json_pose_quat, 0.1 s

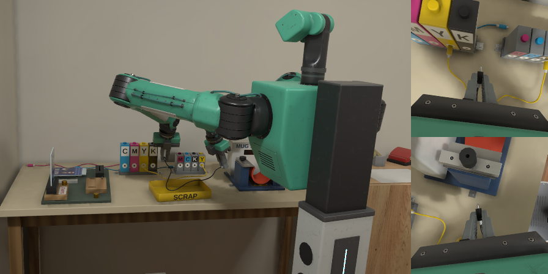R 546 40 110, 9 -41 -91, -97 -25 2, 10. L 725 242 106, 41 -8 -91, -19 -98 0, 10. Base. Camera -1085 852 637, 89 -39 -22, -39 -92 6
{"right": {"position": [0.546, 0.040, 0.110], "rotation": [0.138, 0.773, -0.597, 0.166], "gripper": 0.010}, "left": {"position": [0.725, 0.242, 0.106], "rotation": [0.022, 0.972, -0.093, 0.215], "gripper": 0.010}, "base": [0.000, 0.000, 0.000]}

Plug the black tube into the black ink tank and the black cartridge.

{"right": {"position": [0.590, 0.050, 0.100], "rotation": [0.108, 0.850, -0.481, 0.185], "gripper": 0.000}, "left": {"position": [0.729, 0.255, 0.098], "rotation": [0.022, 0.972, -0.088, 0.214], "gripper": 0.000}}
